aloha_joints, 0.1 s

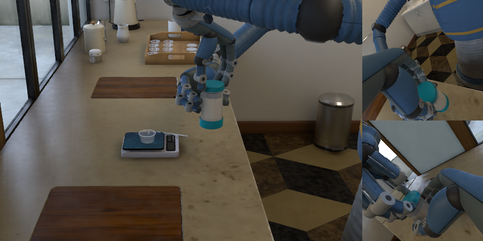R joints 74 50 82 93 4 -22 -32, 683 -48 162, -27 92 -27, 96 28 0, 63, tips 27 27 198, 42 116 200, 11 117 199, -19 69 90. L joints 97 8 87 55 -47 -89 -90, 672 -45 235, 3 -2 -100, 72 70 1, 68, tips 30 -20 198, 42 -113 200, 10 -113 200, -19 -69 90. Torso joints 341. Camera 804 1406 717, -2 -92 -39, -100 2 0
[1.685, 0.148, 1.517, 0.965, -0.823, -1.556, -1.565, 0.44, 0.030, -0.020, 0.198, 0.042, -0.113, 0.200, 0.010, -0.113, 0.200, -0.019, -0.069, 0.090, 1.294, 0.864, 1.427, 1.631, 0.064, -0.379, -0.552, 0.41, 0.027, 0.027, 0.198, 0.042, 0.116, 0.200, 0.011, 0.117, 0.199, -0.019, 0.069, 0.090, 0.341]

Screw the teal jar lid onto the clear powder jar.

[1.687, 0.075, 1.506, 0.862, -0.824, -1.679, -1.709, 0.34, 0.027, -0.057, 0.191, 0.040, -0.095, 0.196, 0.011, -0.097, 0.194, -0.019, -0.069, 0.089, 1.309, 0.851, 1.412, 1.606, 0.053, -0.418, -0.547, 0.31, 0.029, 0.065, 0.190, 0.040, 0.097, 0.196, 0.011, 0.099, 0.194, -0.019, 0.069, 0.090, 0.341]
